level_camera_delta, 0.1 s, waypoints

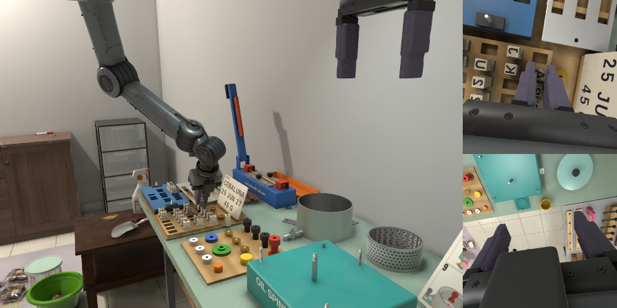R 190 -4 452, 0 100 0, 43 0 -90, 94. L -108 393 1032, -21 87 45, 91 0 42, 16. Base. Camera 455, 0 23 97, 100 2 0

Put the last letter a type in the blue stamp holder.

R500500500 L497475503501500500494 B500500500
